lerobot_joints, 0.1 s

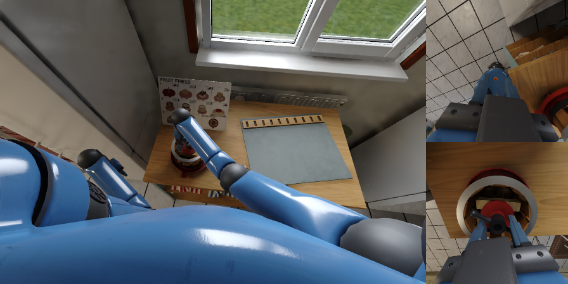R joints -46 35 59 0 -94 37, 473 184 156, 0 0 -100, 15 -99 0, 50. L joints 55 -4 109 0 -105 0, 268 484 125, -1 0 -100, 82 -57 -1, 36. Torso joints 783. Base. Camera 95 8 910, 47 6 -88, 12 -99 0
{"right_j1.pos": -45.5, "right_j2.pos": 35.4, "right_j3.pos": 58.8, "right_j4.pos": -0.1, "right_j5.pos": -94.0, "right_j6.pos": 36.7, "right_grip.pos": 53, "left_j1.pos": 54.7, "left_j2.pos": -4.0, "left_j3.pos": 108.8, "left_j4.pos": -0.5, "left_j5.pos": -105.1, "left_j6.pos": 0.3, "left_grip.pos": 38, "t1.pos": 782.8, "forward.pos": 0.0, "left.pos": 0.0, "turn_left.pos": 0.0}

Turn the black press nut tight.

{"right_j1.pos": -45.6, "right_j2.pos": 35.4, "right_j3.pos": 58.9, "right_j4.pos": -0.2, "right_j5.pos": -94.1, "right_j6.pos": 62.8, "right_grip.pos": 53, "left_j1.pos": 54.7, "left_j2.pos": -4.0, "left_j3.pos": 108.8, "left_j4.pos": -0.5, "left_j5.pos": -105.1, "left_j6.pos": 0.2, "left_grip.pos": 38, "t1.pos": 782.8, "forward.pos": 0.0, "left.pos": -0.2, "turn_left.pos": 0.0}
